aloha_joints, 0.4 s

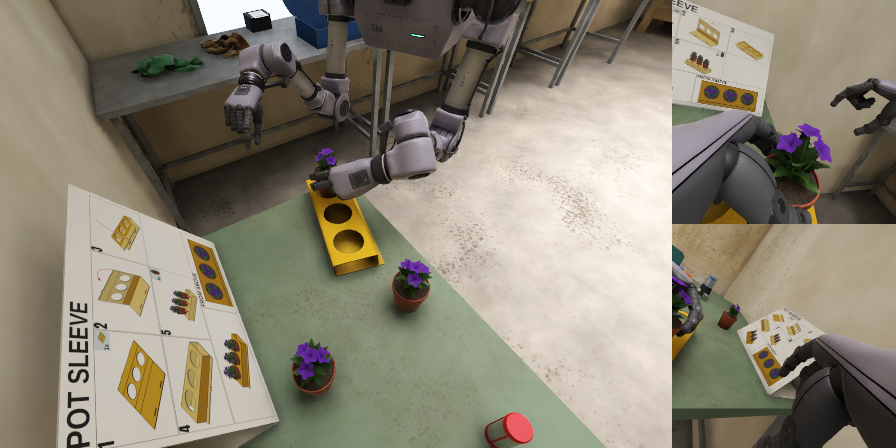R joints 11 -5 132 23 -82 -20, 523 -165 998, 44 23 -87, 77 40 50, 47, tips 15 4 124, 24 88 125, 5 43 74, -11 40 66, -27 37 59. L joints 15 -4 117 52 -93 19, 484 46 956, -26 -76 -59, -93 36 -5, 62, tips 16 -7 125, 24 -85 126, 5 -83 125, -12 -43 56, -28 -40 51. Torso joints 415. Base. Camera 936 416 1445, -52 -41 -75, -58 81 -4
[0.255, -0.073, 2.037, 0.910, -1.624, 0.328, 0.64, 0.016, -0.007, 0.125, 0.024, -0.085, 0.126, 0.005, -0.083, 0.125, -0.012, -0.043, 0.056, -0.028, -0.040, 0.051, 0.189, -0.087, 2.309, 0.394, -1.423, -0.340, 0.49, 0.015, 0.004, 0.124, 0.024, 0.088, 0.125, 0.005, 0.043, 0.074, -0.011, 0.040, 0.066, -0.027, 0.037, 0.059, 0.415, 0.000, 0.000, 0.000]

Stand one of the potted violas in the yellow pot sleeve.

[0.219, -0.066, 1.984, 0.916, -1.569, 0.258, 0.49, 0.016, -0.020, 0.124, 0.023, -0.077, 0.125, 0.005, -0.077, 0.125, -0.012, -0.043, 0.056, -0.027, -0.040, 0.051, 0.189, -0.087, 2.309, 0.394, -1.423, -0.340, 0.49, 0.015, 0.004, 0.124, 0.024, 0.089, 0.125, 0.005, 0.043, 0.074, -0.011, 0.040, 0.066, -0.027, 0.037, 0.059, 0.415, 0.000, 0.000, 0.000]
